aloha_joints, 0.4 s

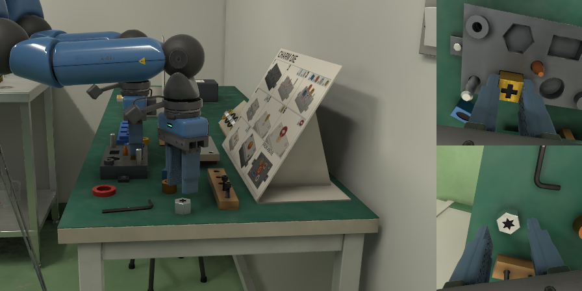R joints 13 18 77 0 -95 -40, 536 -317 58, 1 0 -100, -46 89 0, 42. L joints -38 17 77 0 -95 39, 446 -69 53, 1 0 -100, -1 100 0, 25. Torso joints 807. Base. Camera 489 -1188 361, 12 96 -26, 99 -12 2
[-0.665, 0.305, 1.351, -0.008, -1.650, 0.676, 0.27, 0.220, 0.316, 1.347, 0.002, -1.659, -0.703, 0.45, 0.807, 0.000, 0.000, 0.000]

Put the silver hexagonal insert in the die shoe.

[-0.667, 0.300, 1.356, -0.006, -1.651, 0.678, 0.01, 0.220, 0.315, 1.351, 0.002, -1.662, -0.703, 0.45, 0.807, 0.000, 0.000, 0.000]
